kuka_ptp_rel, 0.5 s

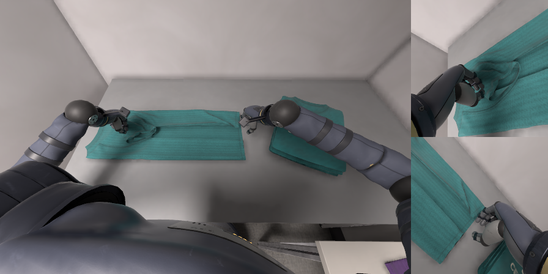R joints 62 33 -77 108 42 -67 45, 520 -31 93, 0 0 -100, 85 52 0, 24, tips 15 28 124, 21 66 125, 4 66 125, -13 67 122, -28 69 110. L joints -28 50 26 126 38 -79 37, 372 455 69, -10 -4 -99, -90 -42 10, 2, tips 16 -41 121, 21 -56 123, 4 -60 124, -13 -61 122, -27 -63 109. Torso joints 703. Base. Head 17 57. Camera 117 21 600, 52 16 -84, 29 -96 0

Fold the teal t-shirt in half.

R: PTP_REL {A1 0.00, A2 -0.02, A3 0.00, A4 -0.06, A5 0.02, A6 0.03, A7 -0.03}
R: GRIP(23.4)
L: PTP_REL {A1 2.41, A2 -0.71, A3 -5.73, A4 -2.83, A5 -2.41, A6 1.70, A7 0.94}
L: GRIP(8.8)
L: SET_thumb({thumb_x -2.8, thumb_y 19.7, thumb_z 7.6})
L: SET_index({index_x 0.3, index_y -10.5, index_z 4.0})
L: SET_middle({middle_x 0.0, middle_y -3.7, middle_z 2.4})
